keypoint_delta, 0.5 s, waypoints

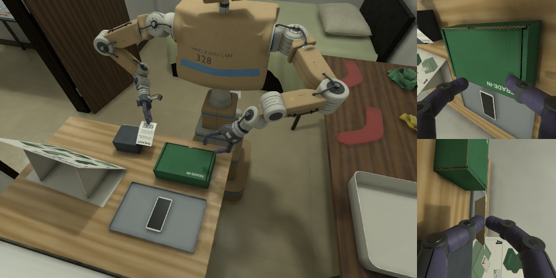R -287 766 693, 25 23 -94, -5 -97 -24, 0, tips 0 -9 146, 0 6 146. L 10 723 515, -63 78 5, 74 62 -26, 43, tips 0 30 146, 0 -29 147. Base. Camera 895, 0 79 61, 100 0 0

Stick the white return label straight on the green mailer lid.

R607501427491474490492464494t500501500i500498499 L501499499502503500496497502t500500500i500500500 B500500500
